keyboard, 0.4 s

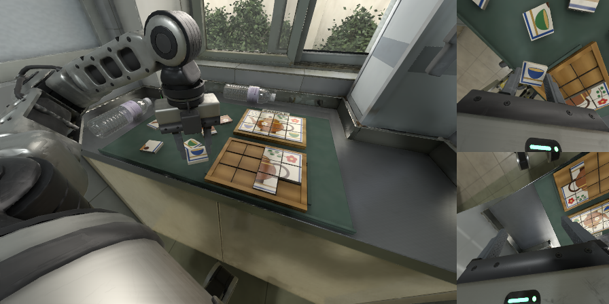R 285 39 157, 0 100 0, -83 0 56, 110. L -75 235 265, 0 100 0, 95 0 30, 46. Base. Head 34 42. Camera 300, 0 67 74, 100 0 0

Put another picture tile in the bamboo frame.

L> d56 f6 s22 e32 x6
